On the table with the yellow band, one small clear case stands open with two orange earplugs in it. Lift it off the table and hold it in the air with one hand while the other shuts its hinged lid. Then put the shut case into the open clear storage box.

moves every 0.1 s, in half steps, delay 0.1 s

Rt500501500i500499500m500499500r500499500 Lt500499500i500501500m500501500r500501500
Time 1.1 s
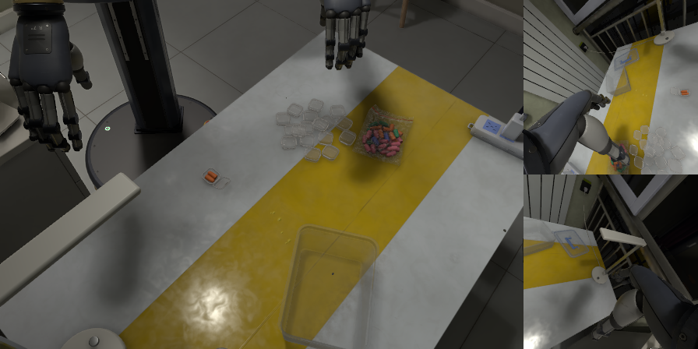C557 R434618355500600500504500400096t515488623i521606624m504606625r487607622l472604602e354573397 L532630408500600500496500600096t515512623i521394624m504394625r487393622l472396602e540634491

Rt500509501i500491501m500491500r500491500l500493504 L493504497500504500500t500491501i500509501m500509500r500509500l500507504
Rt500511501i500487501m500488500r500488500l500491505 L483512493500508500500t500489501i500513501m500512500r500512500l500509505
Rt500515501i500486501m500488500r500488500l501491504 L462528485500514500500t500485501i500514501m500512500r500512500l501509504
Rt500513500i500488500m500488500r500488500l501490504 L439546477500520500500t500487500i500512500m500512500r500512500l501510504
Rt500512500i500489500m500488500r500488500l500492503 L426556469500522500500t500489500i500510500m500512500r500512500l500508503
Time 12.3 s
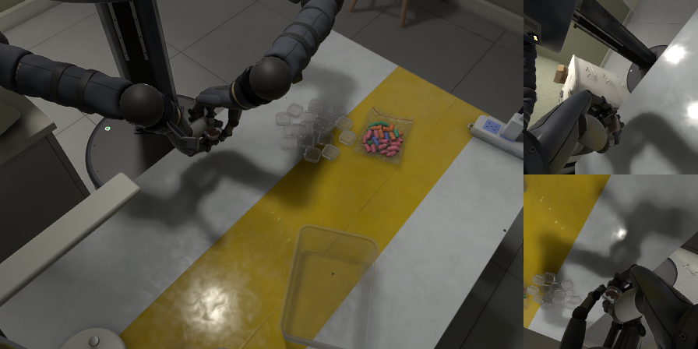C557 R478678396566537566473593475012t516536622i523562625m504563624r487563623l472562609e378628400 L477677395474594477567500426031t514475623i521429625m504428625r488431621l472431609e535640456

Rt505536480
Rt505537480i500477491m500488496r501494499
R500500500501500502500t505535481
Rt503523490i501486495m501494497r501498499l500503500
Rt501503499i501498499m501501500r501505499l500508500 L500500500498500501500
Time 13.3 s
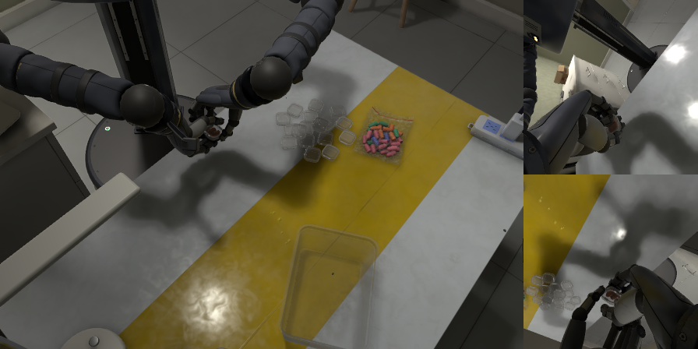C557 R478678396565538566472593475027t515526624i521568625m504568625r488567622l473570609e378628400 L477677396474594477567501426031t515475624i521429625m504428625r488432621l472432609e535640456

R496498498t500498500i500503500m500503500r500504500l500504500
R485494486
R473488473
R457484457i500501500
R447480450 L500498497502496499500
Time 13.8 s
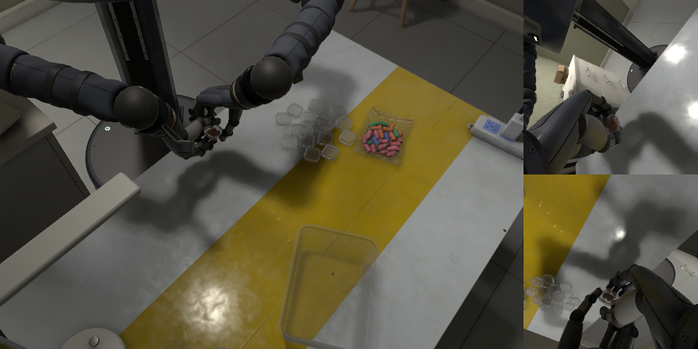C557 R475677393565538566472593475034t515523624i521571625m504571625r488572622l473574609e376627399 L478677396474594477567500426031t515475624i521430625m504429625r488432621l472432609e535640456

R442480443 L506498488502484499500
R448480449 L516496474503470498500
R464486464 L532496455506456498500
R479492478 L542494438507446500500
L547494429508440497500
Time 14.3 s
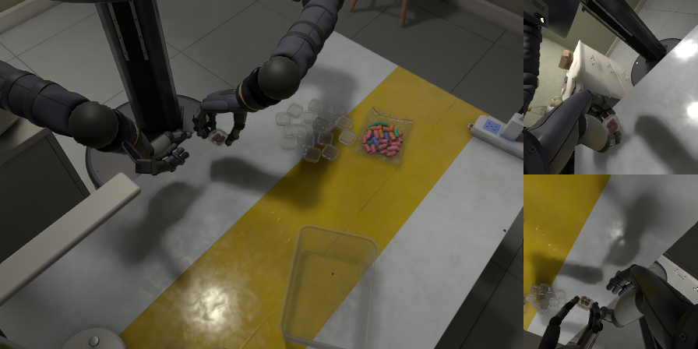C557 R462672380565537566472593475034t515523624i521572625m504572625r488572622l473574609e367624396 L481677390480595475581501442031t515475624i521430625m504429625r488432621l472432609e536639457

L546494427508438497500
L545494428506440498500
R498500501 L547494429506440498500
L547496429508440497500
L546498427508440497500
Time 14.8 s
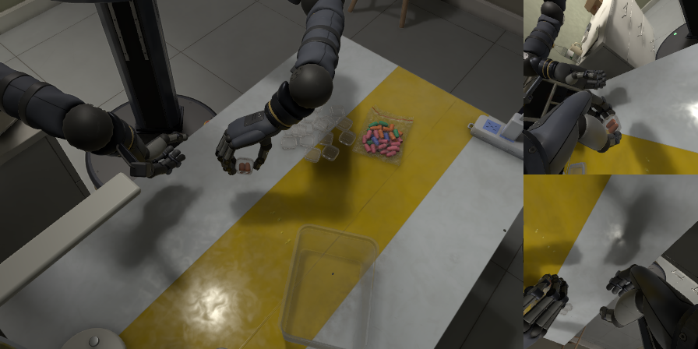C557 R460672379565538566472593475034t515523624i521572625m504572625r488572622l473574609e367624396 L495675371496597476600503494031t515475624i521430625m504429625r488432621l472432609e535638453

L546498427506438498500
L546498427506438501500
L546498427505440504500
L548498426505440504500
L548500426505440504500
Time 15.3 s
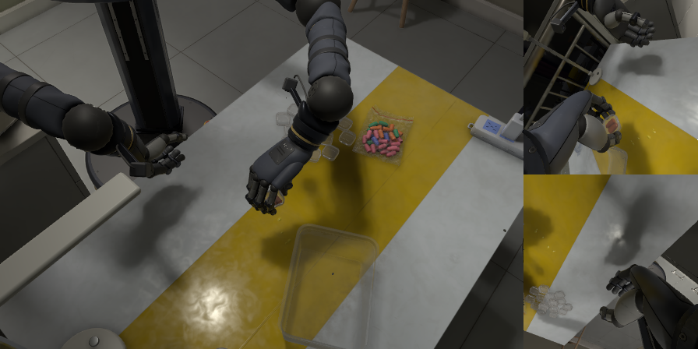C557 R460672379565538566472593475034t515523624i521572625m504572625r488572622l473574609e367624396 L508675351507599484587502549031t515475624i521430625m504429625r488432621l472432609e531638445

L548500426504440505500
L549502428504440505500
L547502429505438504500
L542502435505438504500t500488498i500507499r500501500
L535502445504444505500
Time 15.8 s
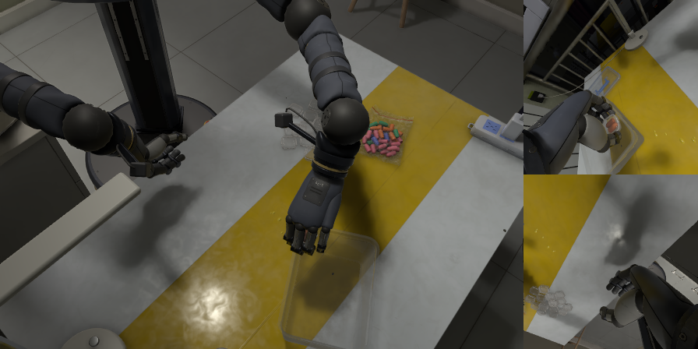C557 R460672379565538566472593475034t515523624i521572625m504572625r488572622l473574609e367624396 L521675332508600494547502588031t515475624i521430625m504429625r488432621l472432609e524636433

L523500464502456503500
L514500478503468500500
L506500491
L500500497499496498500
hold
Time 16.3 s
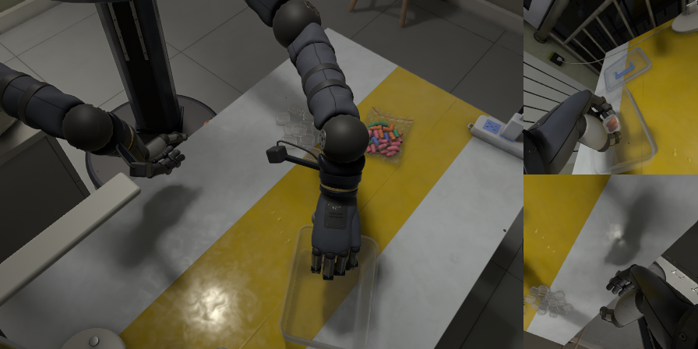C557 R460672379565538566472593475034t515523624i521572625m504572625r488572622l473574609e367624396 L527676323506600500513499599031t515475624i521429625m504428625r488433621l472432609e519634425

L501500502500500500500
L501498502
hold
hold
L498512501
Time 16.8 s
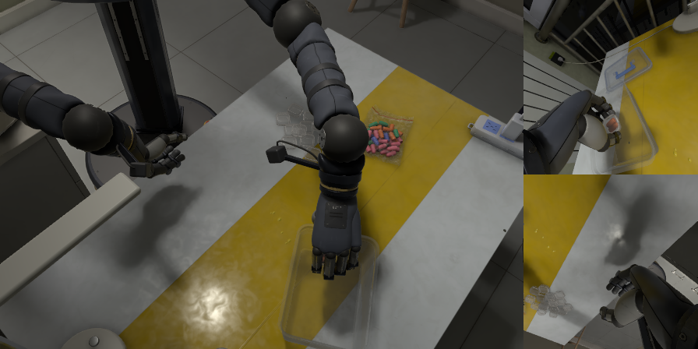C557 R460672379565538566472593475034t515523624i521572625m504572625r488572622l473574609e367624396 L527676323506600499513500599031t515475624i521429625m504428625r488433621l472432609e519634426

L498526501
L498546501e496510501
L500558500
L498566501
L497566500
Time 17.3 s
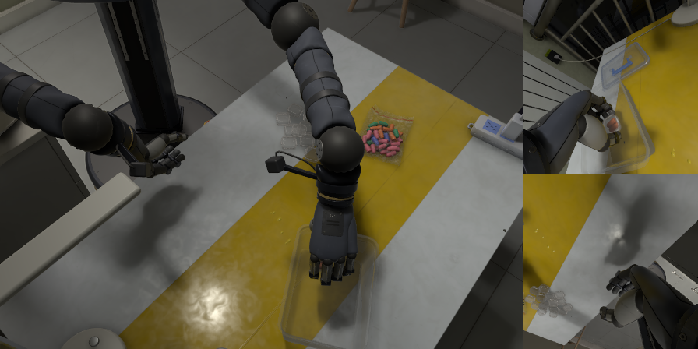C557 R460672379565538566472593475034t515523624i521572625m504572625r488572622l473574609e367624396 L527684324506600500513500599031t515475624i521429625m504428625r488433621l472432609e518636426

L497560500
L498554501
L498544501498500501500
L498534501
L498522501
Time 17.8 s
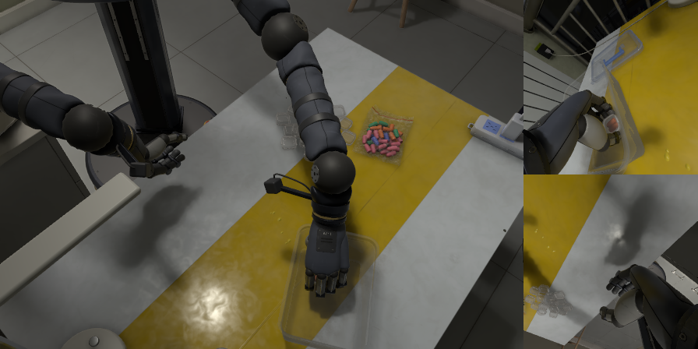C557 R460672379565538566472593475034t515523624i521572625m504572625r488572622l473574609e367624396 L527700324505600499513500599031t515475624i521429625m504428625r488433621l472432609e513641424

L500512500
L500504500
hold
hold
Lt500494499i500504499m500502500
Lt500499500i500500501m500501500
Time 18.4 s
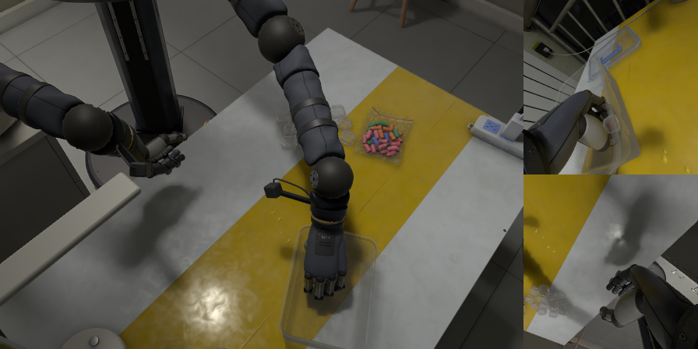C557 R460672379565538566472593475034t515523624i521572625m504572625r488572622l473574609e367624396 L527703324505600499513501599031t515475624i521429625m504429625r488433621l472432609e512642424

Lt500501500i500498500m500498500r500498500l500498500
Lt500503500i500497500m500497500r500497500l500497500
L500502500t500504500i500496500m500496500r500495500l500495500
Lt500504500i500496500m500496500r500496500l500496500
Li500495500m500499500r500497500l500497500
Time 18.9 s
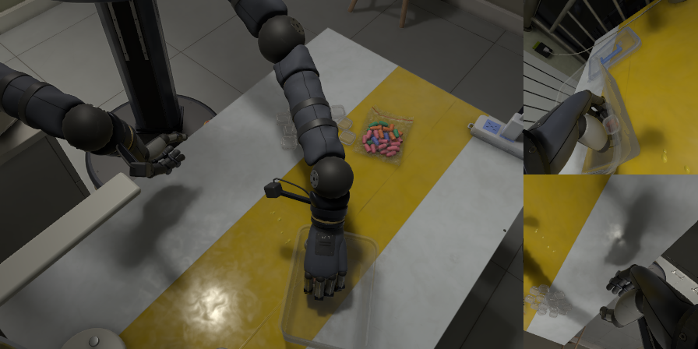C557 R460672379565538566472593475034t515523624i521572625m504572625r488572622l473574609e367624396 L527703324505600499513500599037t515478625i521427626m504425625r488430621l472429609e512642424

hold
Li500497500
Li500498500
L500494500
L500478500
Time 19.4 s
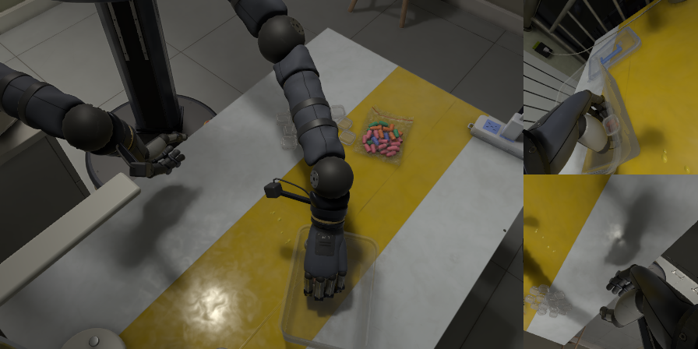C557 R460672379565538566472593475034t515523624i521572625m504572625r488572622l473574609e367624396 L527703324505600499513500599042t514481625i521423625m504424625r488427621l473426609e512642424

L500450500t500502500i500501500r500497500l500496500
L500416500t500501500i500502500
L500396500
L500390500
L495396514i500501500
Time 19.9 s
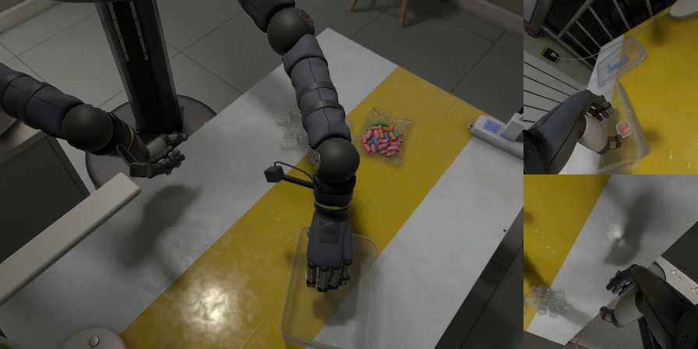C557 R460672379565538566472593475034t515523624i521572625m504572625r488572622l473574609e367624396 L527687324505600499513501599043t514482625i521423625m504424625r488425621l473422609e517638426

L486406535t501500500e543478533
L482430547e544486540
L483458542e532492534
L489482525
hold
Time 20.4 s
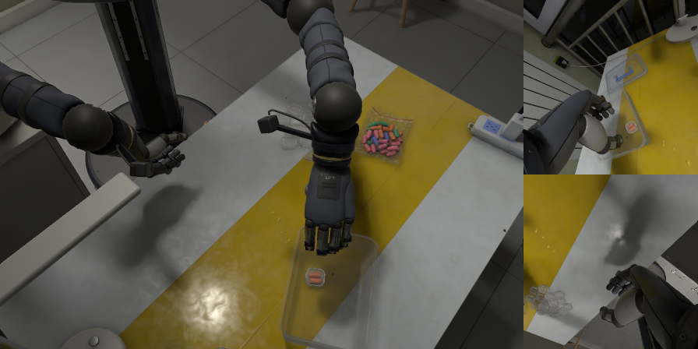C557 R460672379565538566472593475034t515523624i521572625m504572625r488572622l473574609e367624396 L523666332506600498513501599043t515482625i521424625m504424625r488424621l473422609e527633434

L498500501
hold
hold
hold
hold
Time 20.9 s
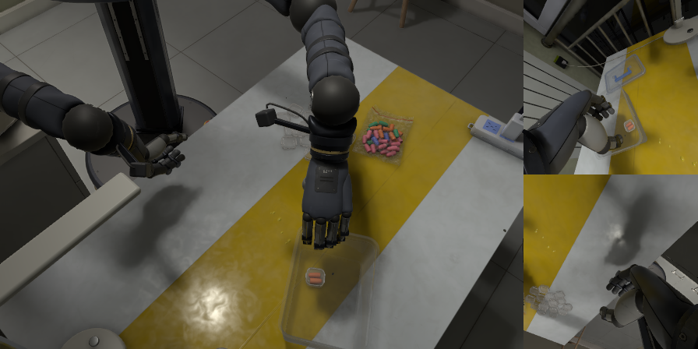C557 R460672379565538566472593475034t515523624i521572625m504572625r488572622l473574609e367624396 L523665333505600499513500599043t515482625i521424625m504424625r488424621l473422609e527633435

hold
hold
hold
hold
hold
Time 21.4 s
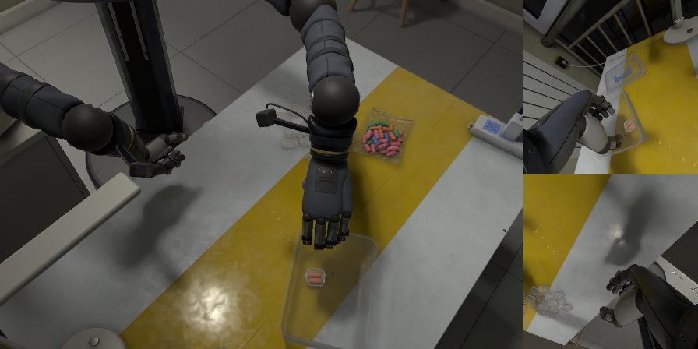C557 R460672379565538566472593475034t515523624i521572625m504572625r488572622l473574609e367624396 L523665333505600499513500599043t515482625i521424625m504424625r488424621l473422609e527633435

done
